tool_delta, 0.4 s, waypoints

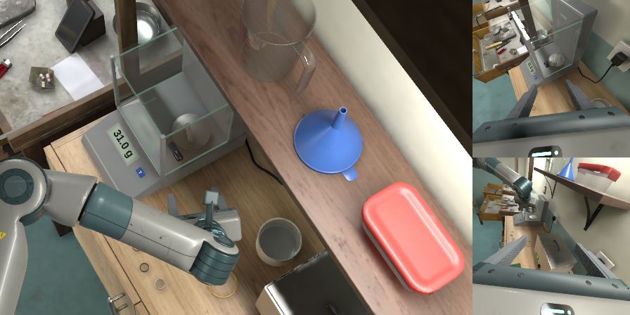R 282 1320 49, -5 37 93, 98 -14 11, 128. L 43 1468 506, -12 74 67, 98 -1 18, 75. Camera 1720, 8 92 37, 100 -9 0

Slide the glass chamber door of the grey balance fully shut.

R500500500 L499500498500499500499
